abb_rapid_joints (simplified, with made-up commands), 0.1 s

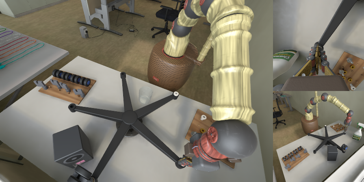R joints -37 43 16 58 0 62 91, 636 457 145, 0 1 -100, -81 -59 0, 0. Torso joints 184. Base. Camera 851 361 679, -48 -41 -78, -70 71 6
MoveAbsJ [-36.9,43.0,16.3,57.8,0.4,62.3,90.9], v10, fine, tool0;
g_MoveTo 0.0;
Set_torso [183.9];
Set_base [0.0,0.0,0.0];

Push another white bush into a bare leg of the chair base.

MoveAbsJ [-36.8,43.9,17.0,58.0,0.4,61.2,90.8], v150, fine, tool0;
